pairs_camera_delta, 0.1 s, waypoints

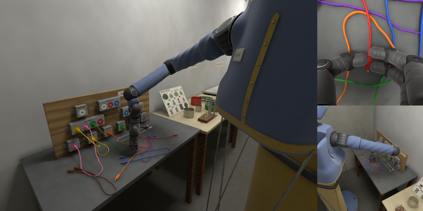R -158 273 1030, -5 95 30, 4 30 -95, 2, tips 0 -15 160, 15 7 162, -15 11 161. Base. Camera 610, 0 -95 -31

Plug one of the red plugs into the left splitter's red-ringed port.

position x=+0 y=+22 z=+7 rotation rx=+0.2 ry=-0.8 rz=+0.1 grip=-2 thumb thumb_x=+0 thumb_y=+25 thumb_z=-19 index index_x=+0 index_y=-23 index_z=-16 middle middle_x=+0 middle_y=-20 middle_z=-13
